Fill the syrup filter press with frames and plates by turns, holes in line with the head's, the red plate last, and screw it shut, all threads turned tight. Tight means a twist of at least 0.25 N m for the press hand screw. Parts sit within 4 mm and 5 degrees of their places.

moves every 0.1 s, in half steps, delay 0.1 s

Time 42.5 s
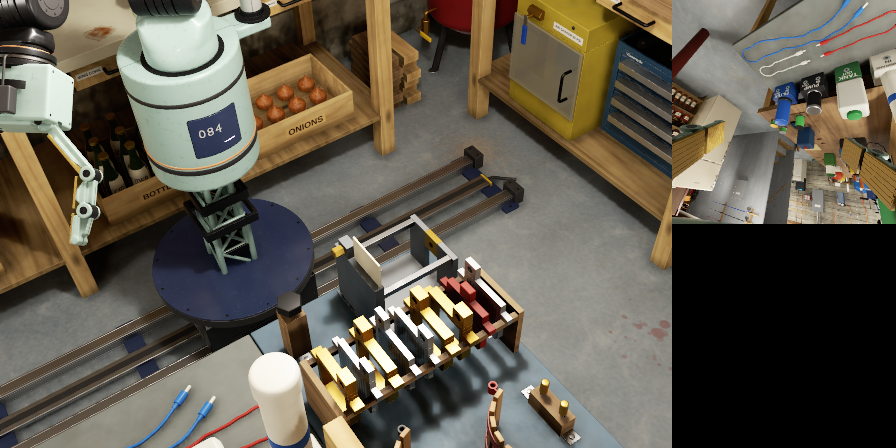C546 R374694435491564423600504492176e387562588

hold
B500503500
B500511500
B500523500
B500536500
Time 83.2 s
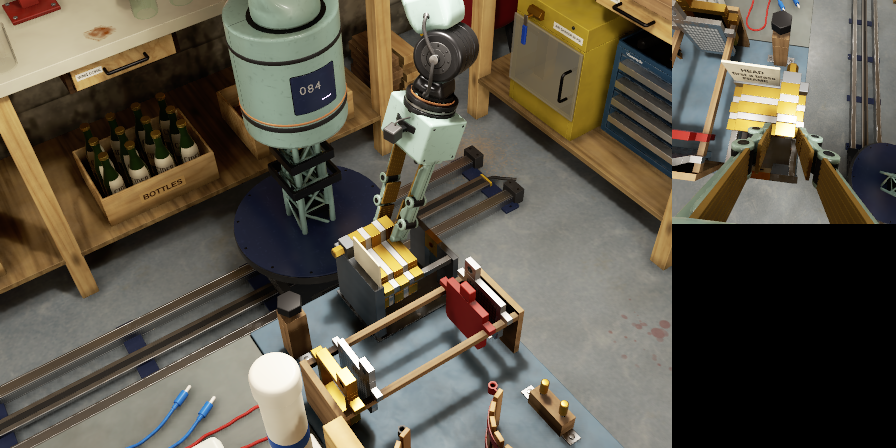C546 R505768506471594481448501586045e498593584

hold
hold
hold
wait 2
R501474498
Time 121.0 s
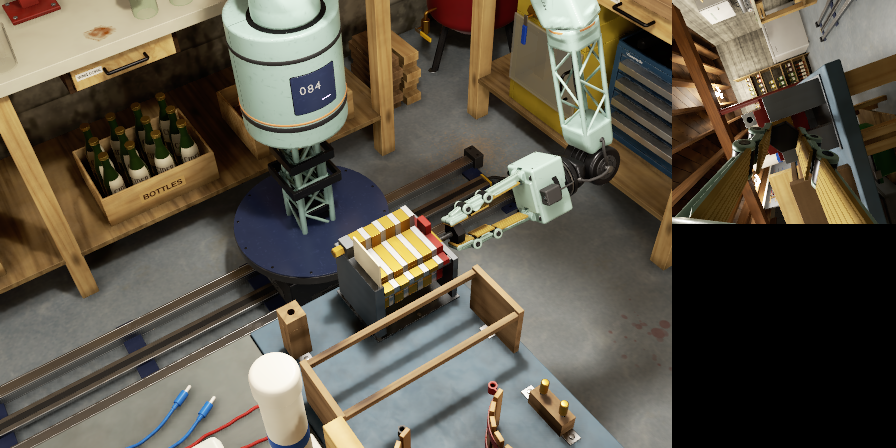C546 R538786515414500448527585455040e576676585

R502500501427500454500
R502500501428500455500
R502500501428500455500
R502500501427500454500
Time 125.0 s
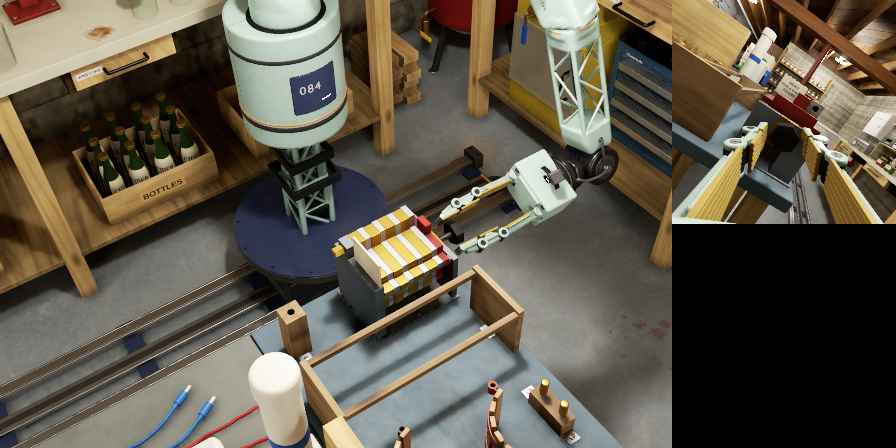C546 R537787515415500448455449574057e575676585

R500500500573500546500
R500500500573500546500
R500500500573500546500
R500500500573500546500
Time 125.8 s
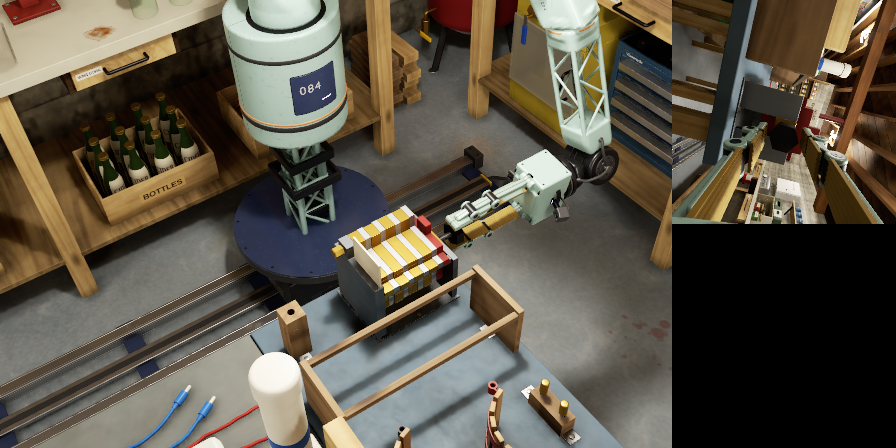C546 R537786515414500448511402483057e575676585

R500500500574500545500
R500500500573500546500
R500500500573500546500
R500500500573500546500
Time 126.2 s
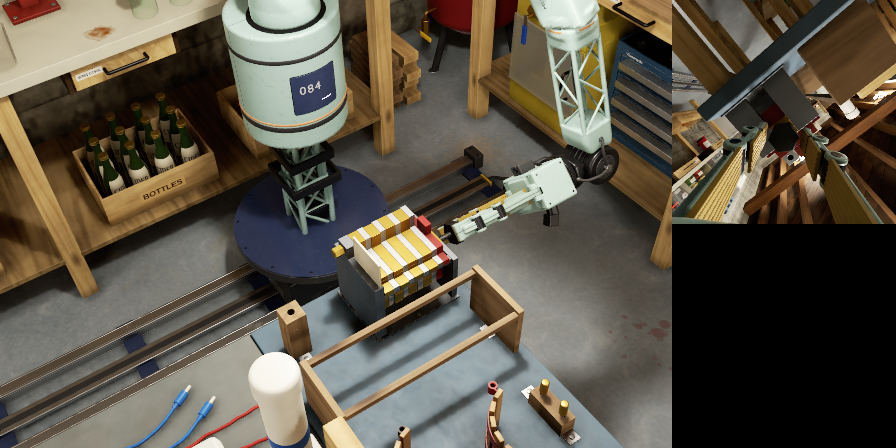C546 R537786515414501448535427441057e575676585

R500500500573500546500
R500502500573500546500
R500500500573500546500
R500500500574500545500
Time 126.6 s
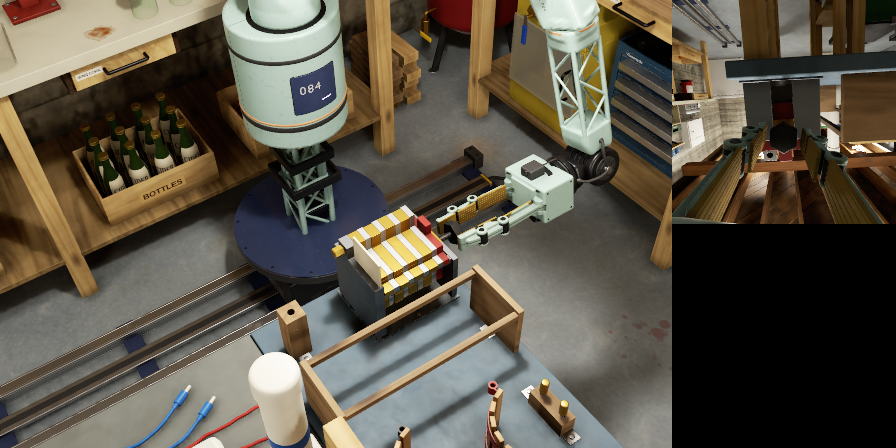C546 R537786515414500449551488415057e575676584

R500500500574500545500
R500500500573500546500
R500500500573498546500
R500500500574498545500
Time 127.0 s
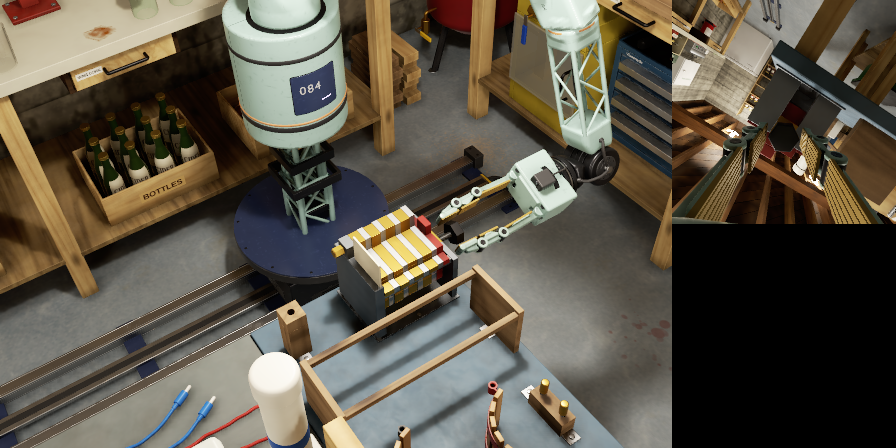C546 R537786515414500449545548425057e575676584

R500498500574500545500
R500500500573500546500
R500500500573500546500
R500500500573500546500
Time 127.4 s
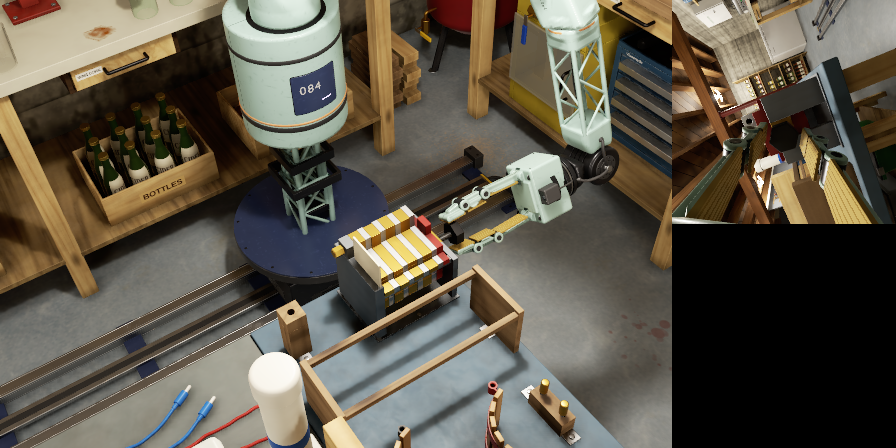C546 R537786515414500448522590464057e575676585

R500500500573500546500
R500500500573500546500
R500500500573500546473
R500500500555500534500
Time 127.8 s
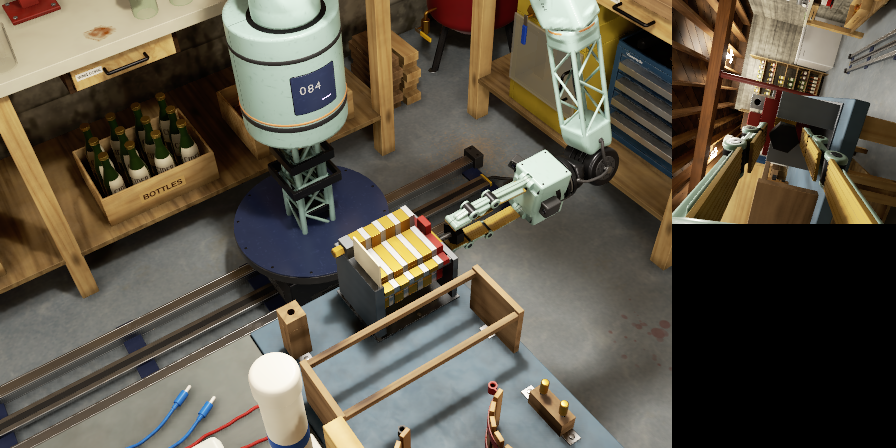C546 R537786515414500448490598515057e575676584

R500500500526500516500
R500500500
R501500498500500500500
hold
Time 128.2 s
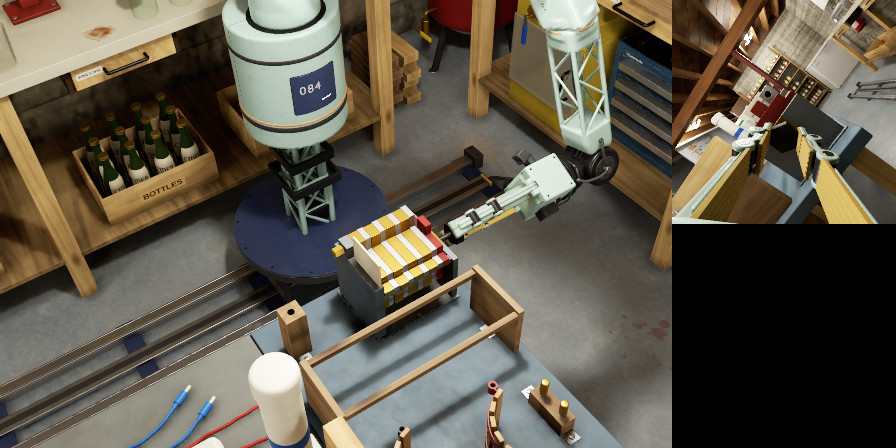C546 R537786515414500448476589539040e575676584

hold
R500500500482500488500
R500500500453500469500
R500500500432500457500
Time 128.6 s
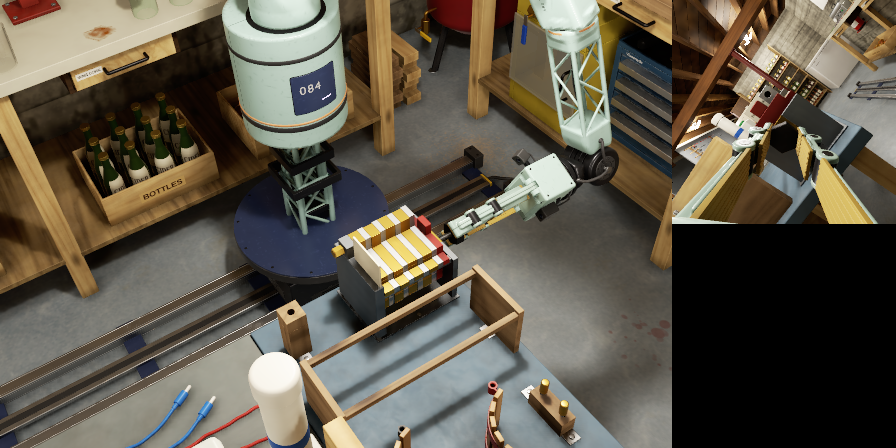C546 R537786515414500448476589539040e575676584

R501500498427500454500
R500500500427500454500
R500500500427500454500
R501500498427500454500
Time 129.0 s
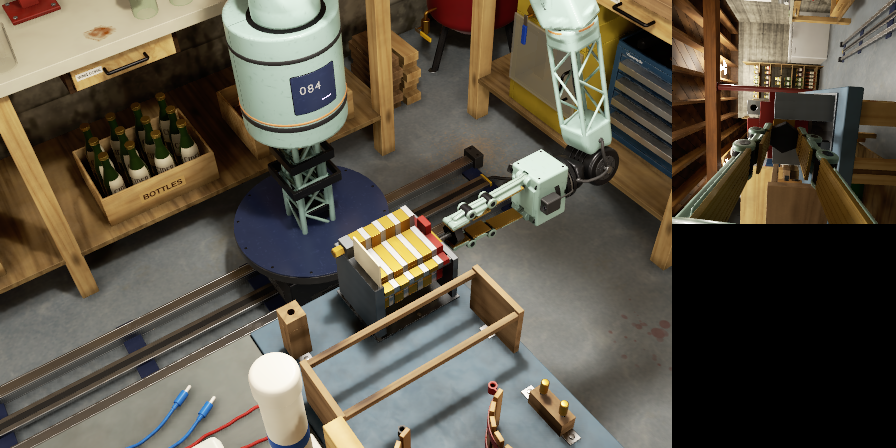C546 R537786515414500448508599486040e575676584

R501500498427500454500
R500500500424500454500
R500500500424500454500
R500500500427500454500
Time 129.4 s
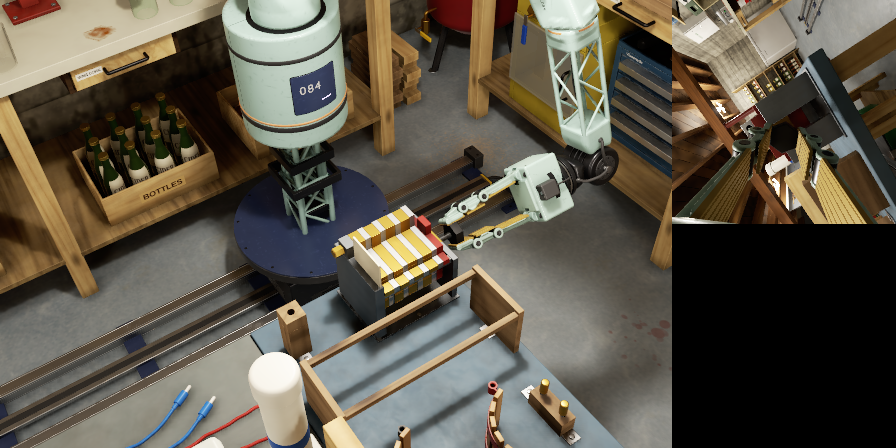C546 R537786515414500448537571439040e575676584

R500500500427500454500
R500500500426500455500
R501500498426500455500
R500500500427500454500
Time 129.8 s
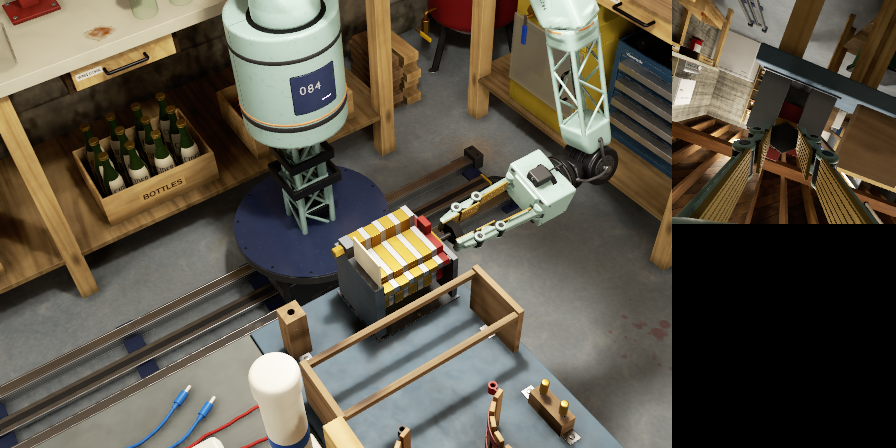C546 R537786515414500448551516416040e575676584

R500500500426500455500
R500500500426500455500
R500500500427500454500
R500500500427502454500
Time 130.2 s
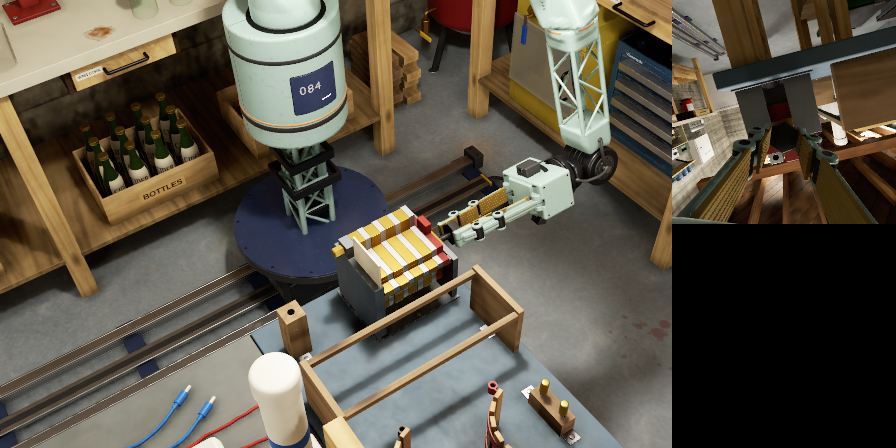C546 R537786515415500448547456423040e575676584

R500500500427502454500
R500500500425500452500
R500500500425502452500
R500500500427502454500
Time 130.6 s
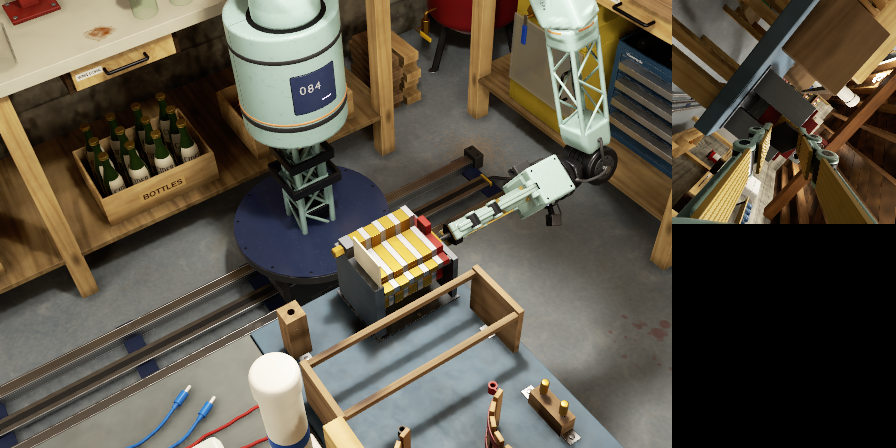C546 R537786515415500448524412460040e575676584

R500500500427500454500
R500500500427500454500
R500500500427502454500
R500500500427500454500
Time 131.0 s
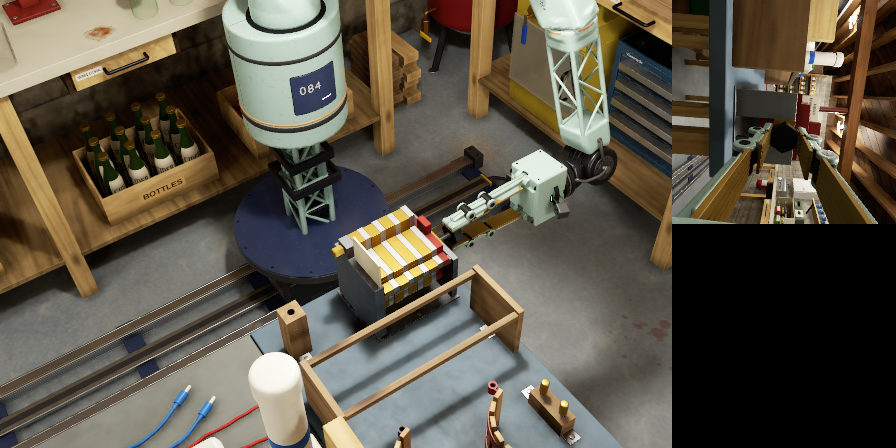C546 R537786515415500448493401512040e575676584

R500500500427500454500
R500500500427502454500
R500500500427500454500
R500500500425500452500
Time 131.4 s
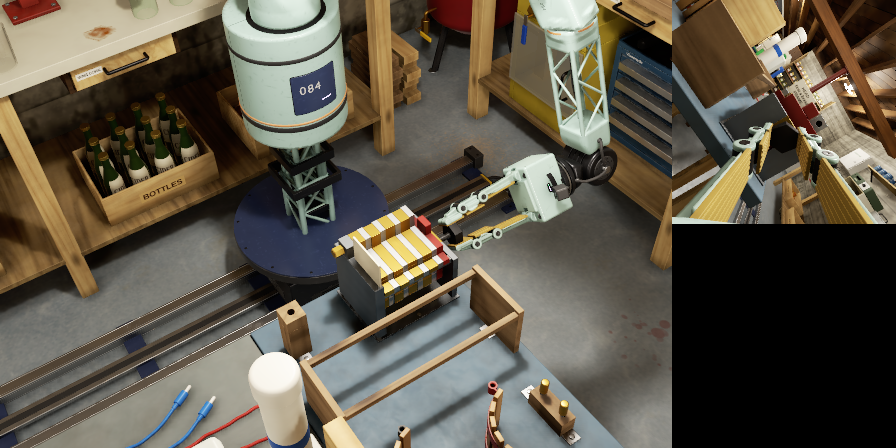C546 R536786515415500448464427559040e575676584

R500500500425502452500
R500500500427500454500
R500500500432500457500
R500500500456500472500
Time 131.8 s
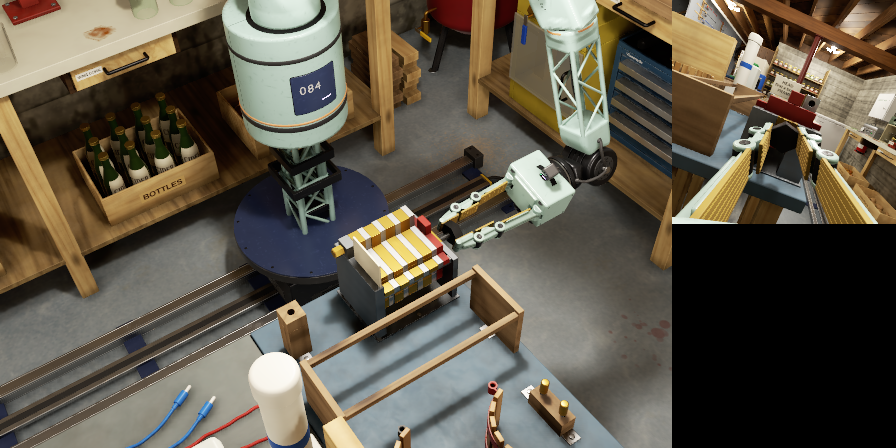C546 R536786515415500448450474583040e575676584

R500500500483500489500
hold
hold
R501500498500500500517
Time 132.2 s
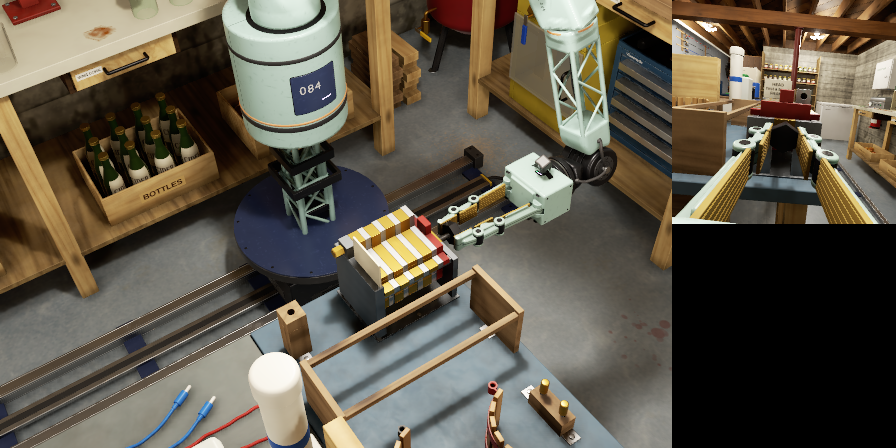C546 R536786515415500448448505585040e575676584

hold
hold
hold
hold
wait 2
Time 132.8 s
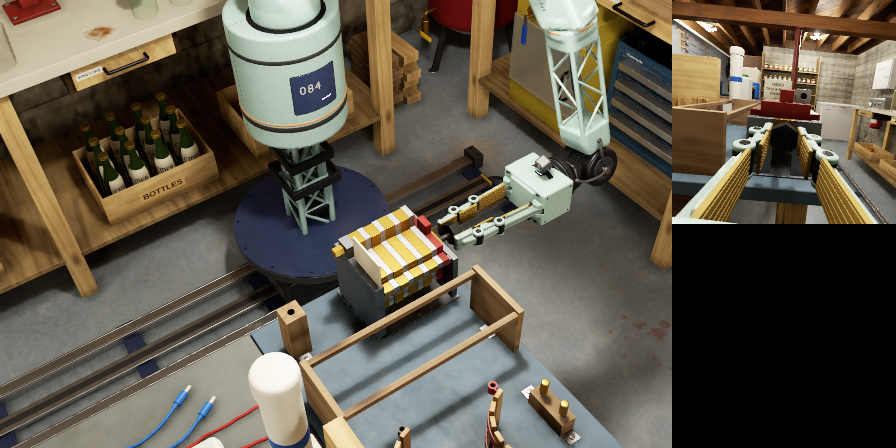C546 R536786515415500448448505585040e575676584

hold
hold
hold
R499500502515500510500
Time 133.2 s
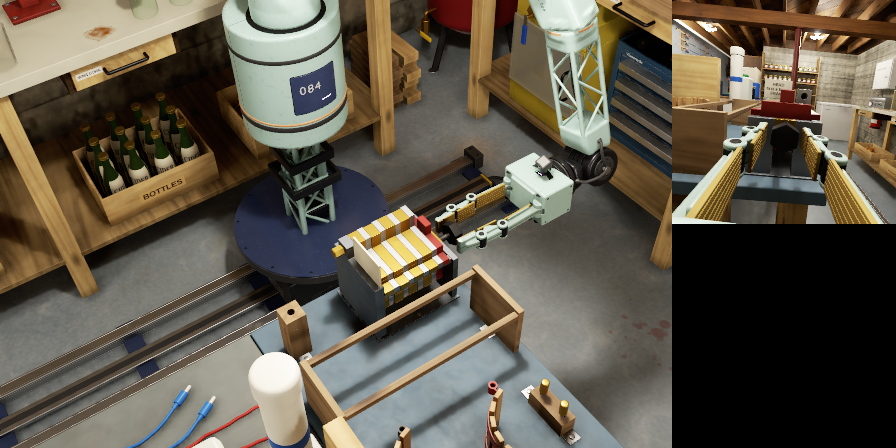C546 R536786515415500448448505585057e575676584

R499500502544500528500
R500500500565500540500
R501500498574500545500
R500500500573500546500
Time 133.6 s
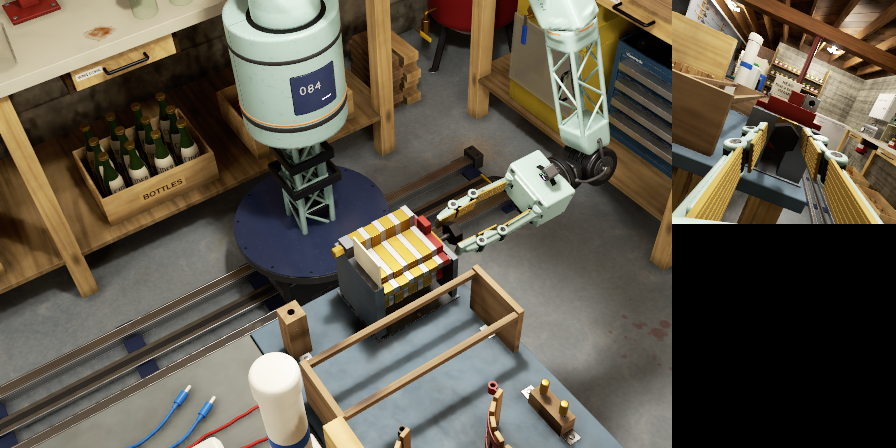C546 R536786515415500448451467581057e575676584

R500500500573500546500
R500500500573500546500
R500500500573500546500
R500500500573500546500
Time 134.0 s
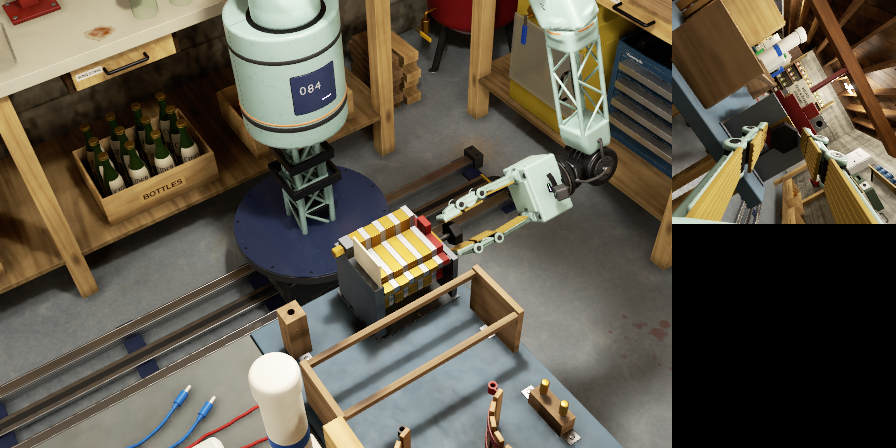C546 R536786515415500448470418549057e575676584

R500500500573500546500
R500500500573500546500
R500500500573500546500
R500500500573500546500
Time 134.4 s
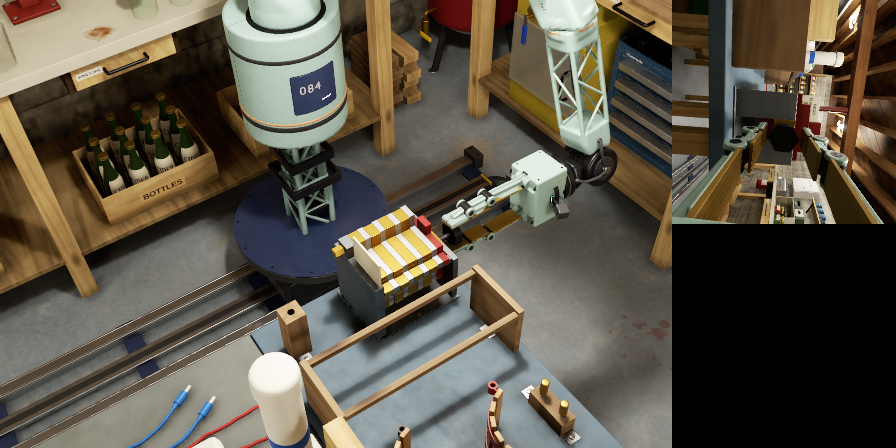C546 R536786515415500448501400499057e575676584

R500500500574500545500
R500500500574500545500
R500500500573500546500
R500500500573500546500
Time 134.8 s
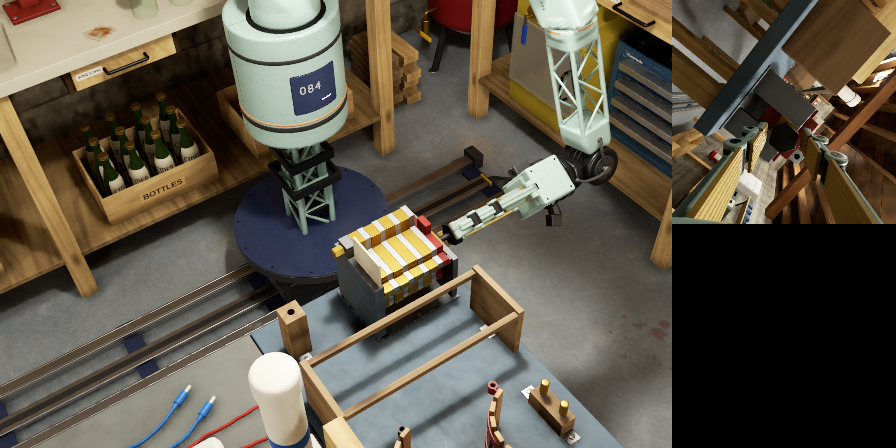C546 R536786515414501448530420449057e575676584

R500500500573500546500
R500500500573500546500
R500500500573500546500
R500500500573500546500
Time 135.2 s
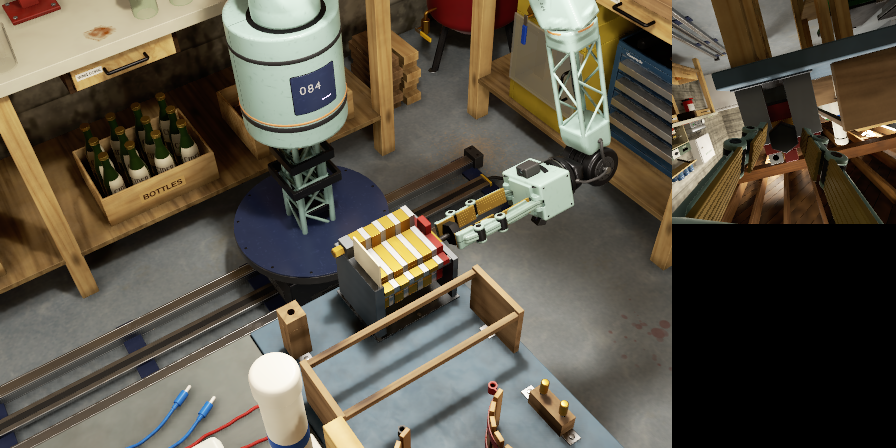C546 R536786515414500449549470418057e575676584

R500500500574500545500
R500502500574500545500
R500500500573498546500
R500500500573498546500
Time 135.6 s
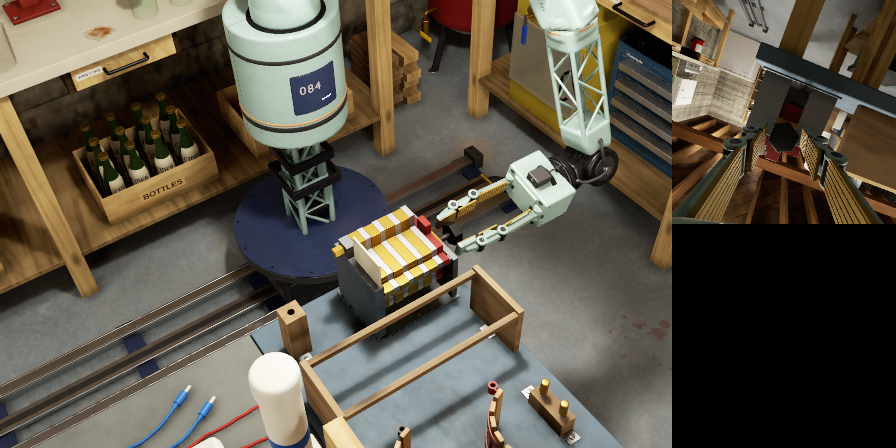C546 R536786515414500449549531418057e575676584

R502500501573500546500
R500500500573500546500
R500500500573500546500
R500500500574500545500
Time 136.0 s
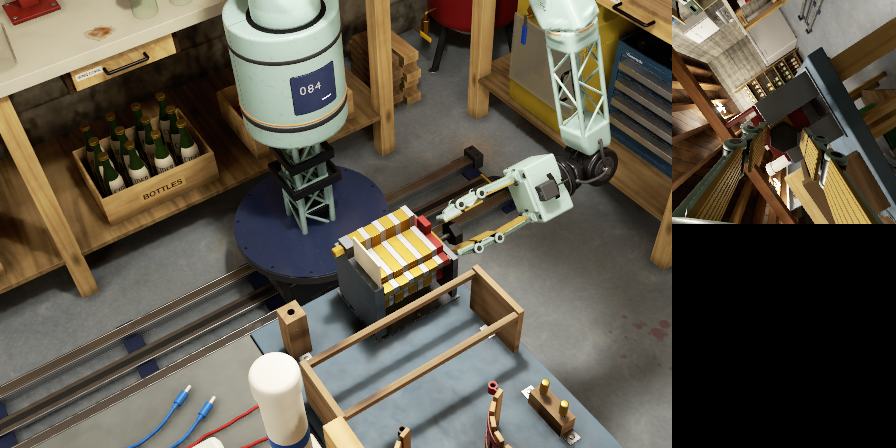C546 R536786515414500448530581449057e575676584

R500500500574500545500
R500500500573500546500
R500500500573500546500
R500500500573500546500
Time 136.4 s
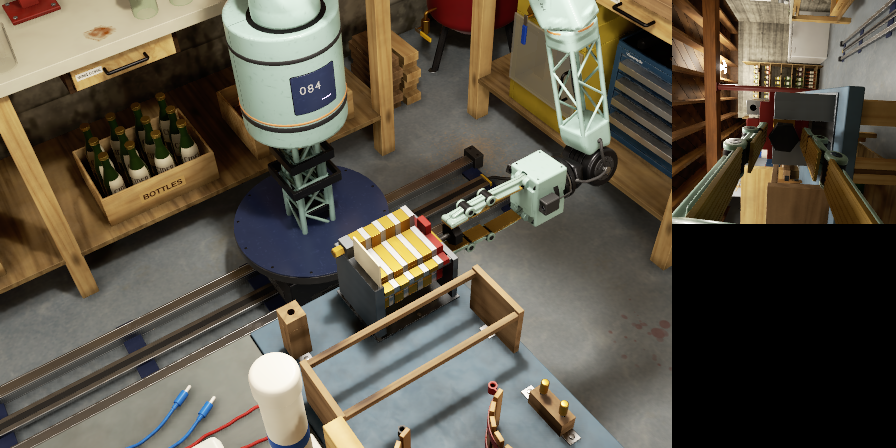C546 R536786515414500448504600493057e575676584

R500498500570500544473
R500500500549500529500
hold
hold
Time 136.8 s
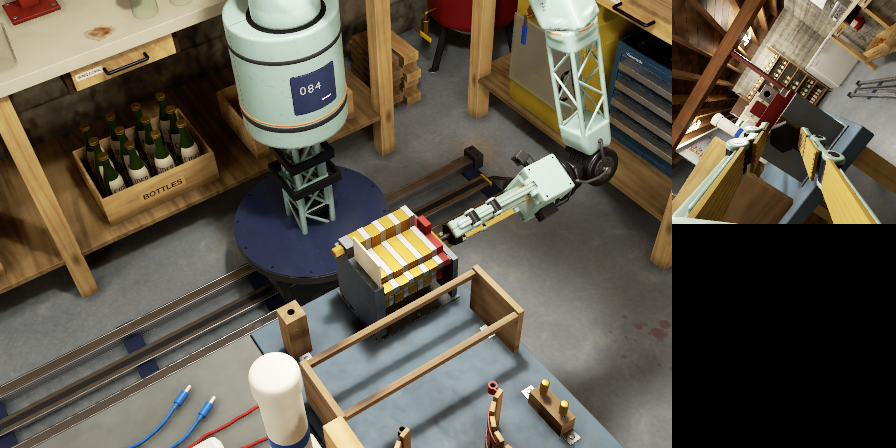C546 R536786515414500448476589540045e575676584

hold
hold
R500500500497500497500
R500500500473500483500
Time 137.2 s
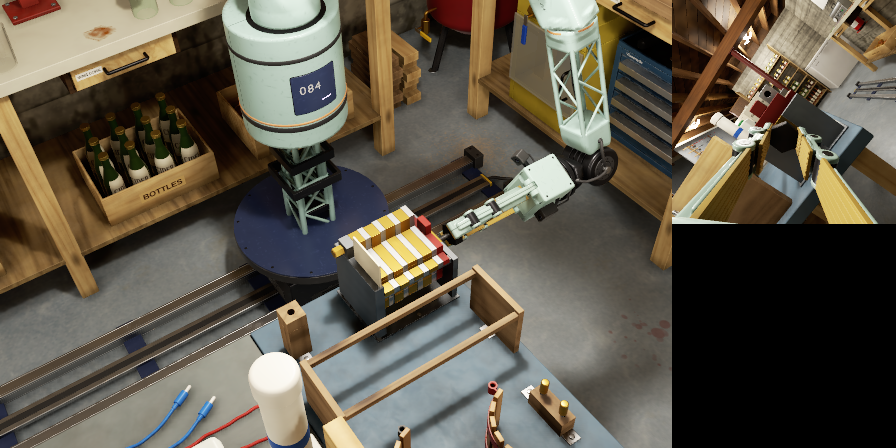C546 R536786515414500448477589539040e575676584

R500500500445500466500
R500500500430500456500
R500500500426500455500
R500500500426500455500
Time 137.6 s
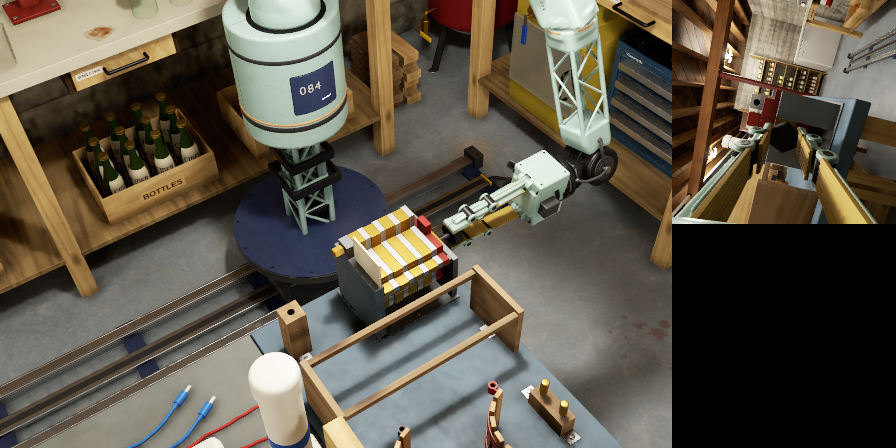C546 R536786515414500448499600502040e575676584

R500500500426500455500
R500500500426500455500
R500500500426500455500
R500500500426500455500
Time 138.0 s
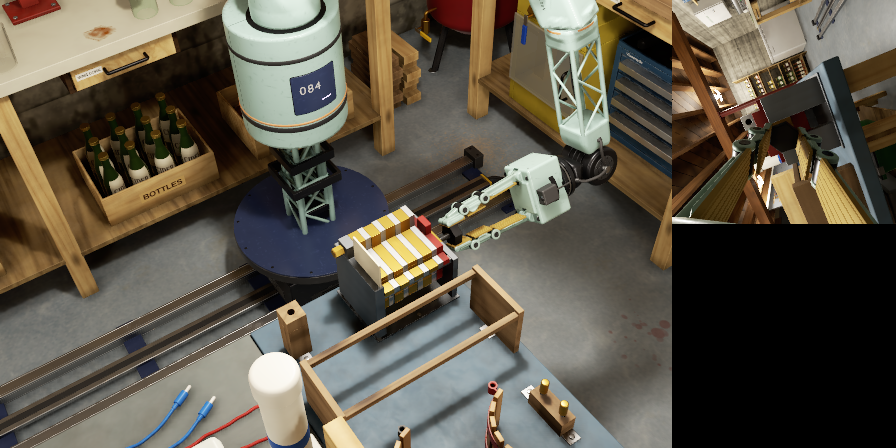C546 R536786515415500448530582452040e575676584

R500500500426500455500
R500500500426502455500
R500500500426502455500
R500500500426502455500
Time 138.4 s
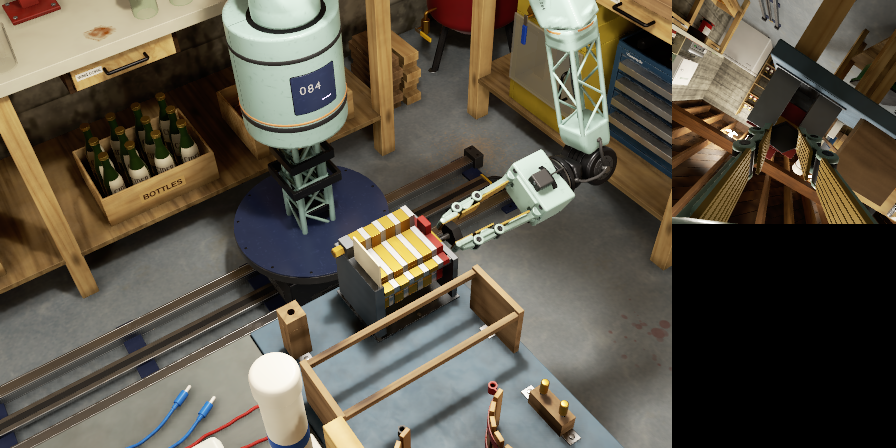C546 R536786515415500448549534420040e575676584

R500500500427502454500
R500500500427502454500
R500500500427502454500
R500500500425502452500
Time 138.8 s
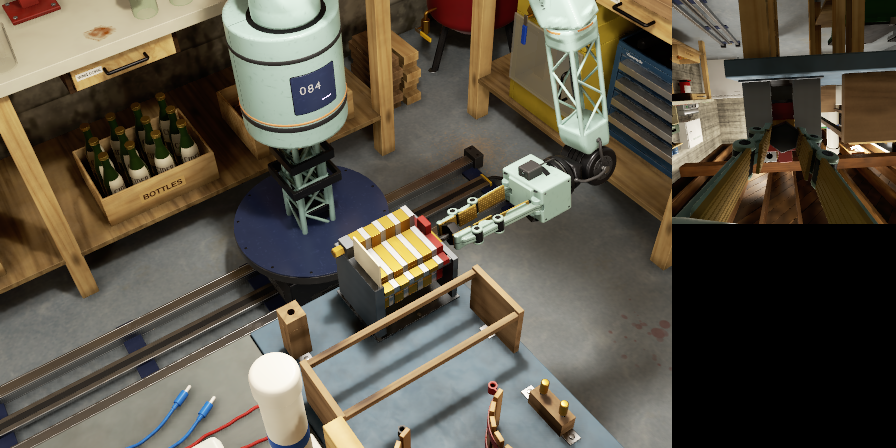C546 R536786515415500448550473418040e575676584

R501500498425502452500
R501500498427502454500
R501500498427502454500
R501500498427502454500
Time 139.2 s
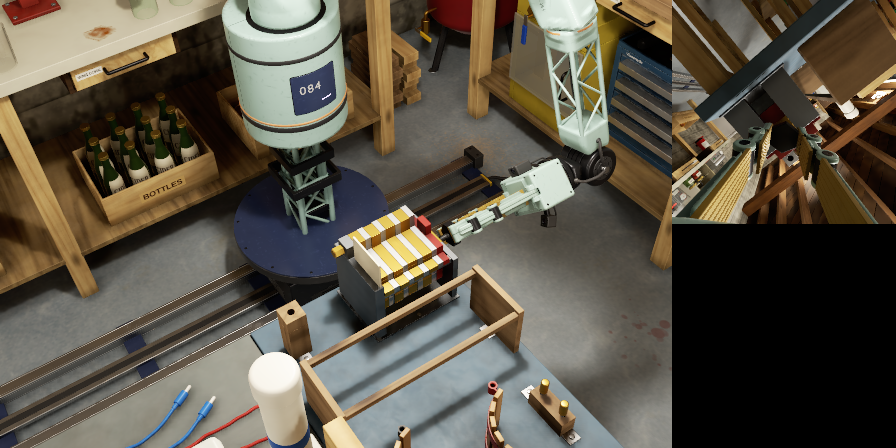C546 R536786515415500448533422447040e575676584

R501500498427502454500
R501500498427502454500
R501500498425502452500
R501500498425500452500
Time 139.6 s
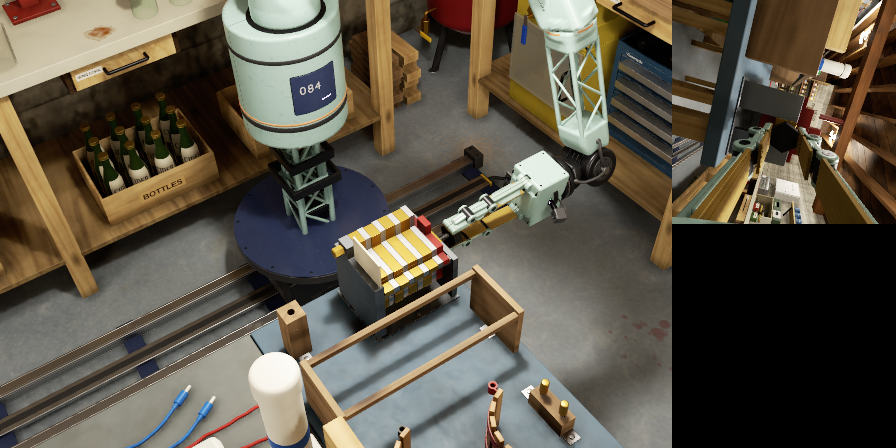C546 R536786515415500448503400496040e575676584

R501500498427500454500
R501500498427500454500
R501500498427500454500
R500500500427500454500
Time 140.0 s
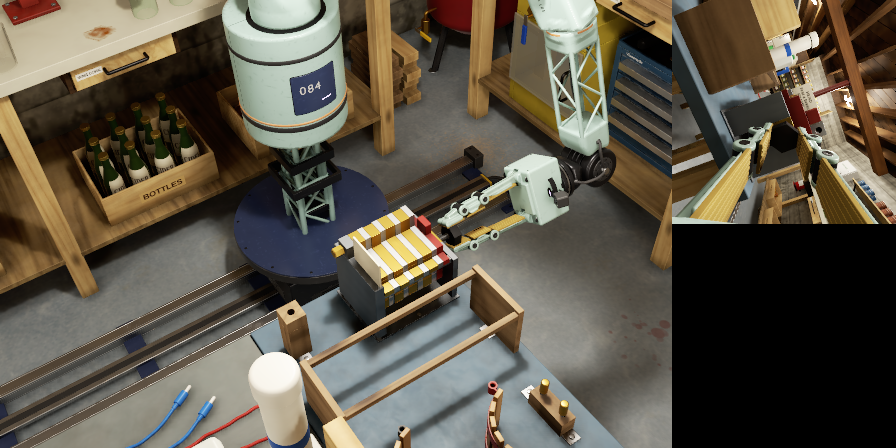C546 R536786514414499448472416547040e575676584

R500500500427500454500
R500500500427500454500
R500500500427500454500
R500500500427500454500
